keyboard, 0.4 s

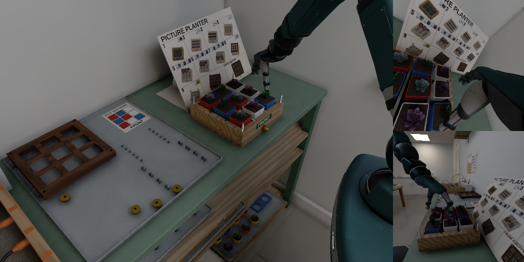R 222 579 961, 0 100 0, -20 0 98, 96, tips 15 -12 123, 21 106 124, 4 106 125. Base. Camera 730, -1 65 76, 100 1 0

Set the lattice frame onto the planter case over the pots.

> a1 s1 B -7 -1 10.6
